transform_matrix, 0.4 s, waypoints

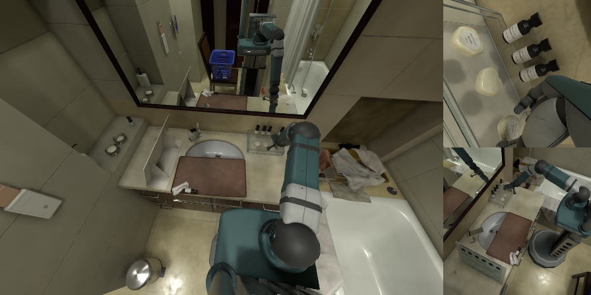R 720 -126 855, 8 -32 -94, 97 23 0, 31, tips 15 15 124, 15 79 126, 6 43 72. Base. Head 8 55. Camera 11 183 1755, 57 8 -82, 14 -99 0
matrix: -0.217 0.973 0.080 0.720 0.917 0.231 -0.325 -0.126 -0.334 0.003 -0.942 0.855; gripper: 0.031; thumb: 0.015 0.015 0.124; index: 0.015 0.079 0.126; middle: 0.006 0.043 0.072
base: 0.000 0.000 0.000
head: 0.140 0.959

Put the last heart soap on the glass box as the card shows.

matrix: 0.027 1.000 0.000 0.720 0.991 -0.027 -0.133 -0.129 -0.133 0.004 -0.991 0.855; gripper: 0.034; thumb: 0.016 0.013 0.124; index: 0.015 0.081 0.126; middle: 0.006 0.043 0.074
head: 0.140 0.957
